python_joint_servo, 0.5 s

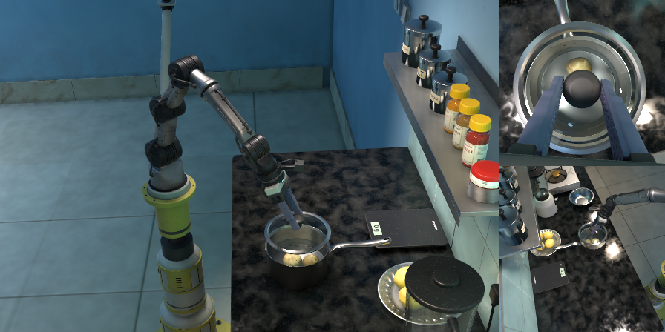R joints 48 18 11 93 22 37 134, 391 -350 180, 42 -13 -90, -29 -96 0, 40. Camera 290 -1647 1239, -1 83 -56, 100 -2 -5
arm.servo_j([0.834, 0.310, 0.190, 1.631, 0.382, 0.647, 2.336])
arm.gripper.move(0.040)

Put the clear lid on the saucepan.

arm.servo_j([0.836, 0.329, 0.250, 1.667, 0.453, 0.543, 2.250])
arm.gripper.move(0.001)
